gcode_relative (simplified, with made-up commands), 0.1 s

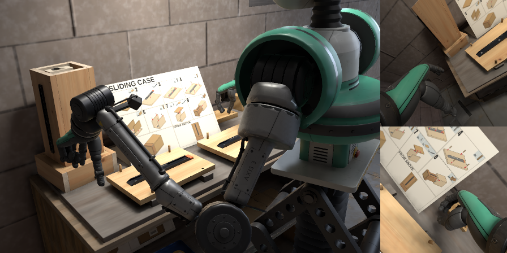R 482 -371 935, -1 0 -100, 100 9 -1, 13, tips 15 33 124, 24 60 125, 6 61 125, -10 40 66, -21 39 60. L 397 401 1041, 0 0 -100, -97 26 0, 96, tips 15 12 123, 24 -105 124, 7 -106 126, -10 -40 66, -21 -39 59. Base. Camera -230 867 1454, 54 -75 -38, -82 -58 -3

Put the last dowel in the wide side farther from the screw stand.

T1 G91 G1 X17.5 Y-15.5 Z-0.4 A-0.5 B-0.1 C-0.4 S12.8
